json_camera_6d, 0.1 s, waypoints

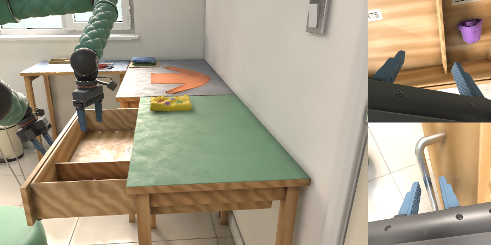R -515 107 1211, 44 83 35, 90 -44 -9, 34. L -315 2 1081, 0 94 35, -30 33 -89, 85. Base. Camera 1220, 0 -94 -35
{"right": {"position": [-0.515, 0.107, 1.211], "rotation": [-0.080, -0.348, 0.934, 0.896, -0.436, -0.085], "gripper": 0.034}, "left": {"position": [-0.315, 0.002, 1.081], "rotation": [0.954, 0.101, -0.282, -0.299, 0.334, -0.894], "gripper": 0.085}, "base": [0.000, 0.000, 0.000]}

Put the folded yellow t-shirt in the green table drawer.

{"right": {"position": [-0.517, 0.100, 1.208], "rotation": [-0.085, -0.348, 0.933, 0.914, -0.400, -0.066], "gripper": 0.034}, "left": {"position": [-0.317, -0.010, 1.108], "rotation": [0.955, 0.101, -0.280, -0.298, 0.334, -0.894], "gripper": 0.082}, "base": [0.001, -0.001, 0.000]}
